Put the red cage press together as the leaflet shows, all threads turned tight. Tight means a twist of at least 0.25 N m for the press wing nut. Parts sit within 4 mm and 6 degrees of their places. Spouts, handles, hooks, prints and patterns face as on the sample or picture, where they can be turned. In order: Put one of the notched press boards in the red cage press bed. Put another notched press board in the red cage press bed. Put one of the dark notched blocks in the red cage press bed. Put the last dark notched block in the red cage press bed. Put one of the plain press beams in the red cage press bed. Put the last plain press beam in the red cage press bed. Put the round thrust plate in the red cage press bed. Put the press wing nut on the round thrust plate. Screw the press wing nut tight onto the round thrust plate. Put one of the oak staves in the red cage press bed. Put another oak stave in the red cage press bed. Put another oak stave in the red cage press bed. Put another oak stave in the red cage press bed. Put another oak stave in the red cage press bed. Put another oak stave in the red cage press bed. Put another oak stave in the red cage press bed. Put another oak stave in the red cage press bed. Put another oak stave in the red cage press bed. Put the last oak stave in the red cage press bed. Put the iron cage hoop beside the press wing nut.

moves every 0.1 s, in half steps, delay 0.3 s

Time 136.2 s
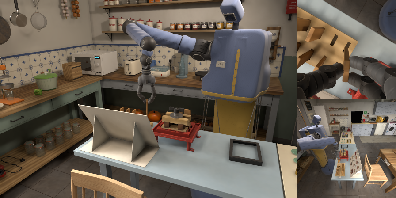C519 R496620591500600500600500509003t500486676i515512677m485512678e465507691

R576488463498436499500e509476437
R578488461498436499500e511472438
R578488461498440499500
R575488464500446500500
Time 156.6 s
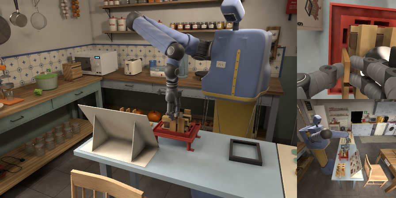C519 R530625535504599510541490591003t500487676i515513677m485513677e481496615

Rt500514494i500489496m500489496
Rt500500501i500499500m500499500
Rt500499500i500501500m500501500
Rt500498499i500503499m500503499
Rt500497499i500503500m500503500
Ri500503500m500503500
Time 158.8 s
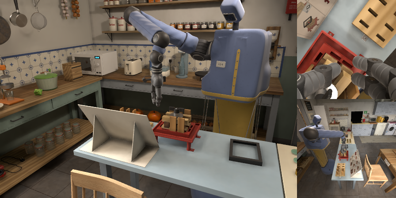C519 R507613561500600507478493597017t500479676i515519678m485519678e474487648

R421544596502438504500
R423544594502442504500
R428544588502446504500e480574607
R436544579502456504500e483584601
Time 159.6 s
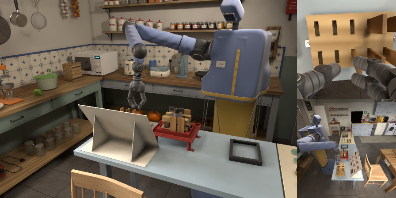C519 R475633599493600503413493549017t500479676i515519678m485519678e465508693

R502518504e495526506
R503506503500500503500e496518505
Re499508504
hold
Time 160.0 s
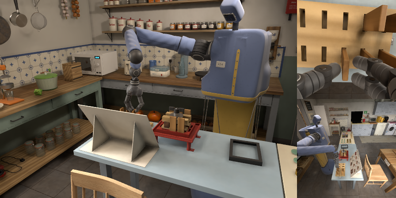C519 R471641603493600504409492541017t500479676i515519678m485519678e464516699

hold
R505496497
R504496495
R505496497
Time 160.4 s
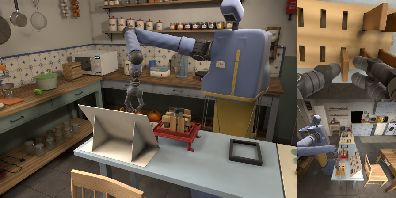C519 R471641604492600504409491541017t500479676i515519678m485519678e464518699

hold
hold
hold
Rt500504500i500496500m500496500
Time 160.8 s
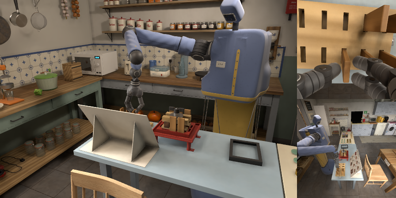C519 R471641603492600504409491541017t500479676i515519678m485519678e463517699

hold
Rm500496500
Rt500504500i500496500m500496500
Ri500496500m500496500
Rt500499500i500496500m500495500
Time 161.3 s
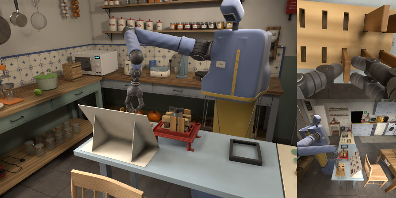C519 R471641603492600504409491541011t500483676i515516678m485516678e463517698

Rt500504498i500497498m500496498
Rt500516493i500489495m500489495
Rt500527486i500482491m500482491
Rt500528485i500480491m500480490
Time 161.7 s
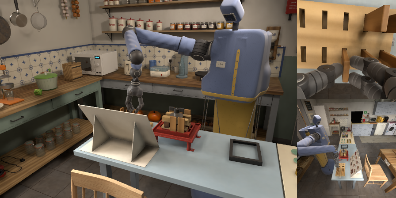C519 R471641603492600504409491541007t500483676i515513678m485513678e463517698

R503488500i500479490m500479490
R503474500
R506454492500506500500
R512438476498516499500
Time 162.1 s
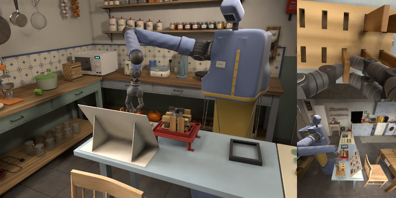C519 R471641603492600504409491541003t500486675i515513677m485512677e463517698

R523432446498530499500e503458450
R536438415498546499500e503442413
R544448393500556497500
R547456385500564497500
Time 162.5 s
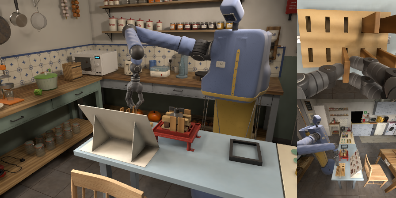C519 R473632599493600503413492548003t500486675i515512677m485512677e464514698

R548464388498568499500
R547466395498570499500e514474391
R550468398498570499500e517478394
R558470400500570500500e517484396
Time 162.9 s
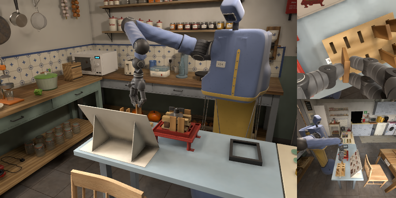C519 R481622577496600506440493580003t500486675i515512677m485512677e465503676

R569474404500568500500e519492398
R582482410501568498500e533474399
R589488423501562498500e536472408
R589492439502552501500e529488422
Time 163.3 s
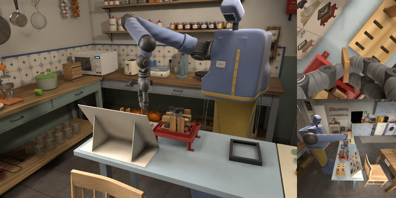C519 R491616556499600508487492599003t500486675i515512677m485512677e469497652

R579500459500540500500e516508440
R568506476500530500500
R549506489500522500500
R533508502500514500500
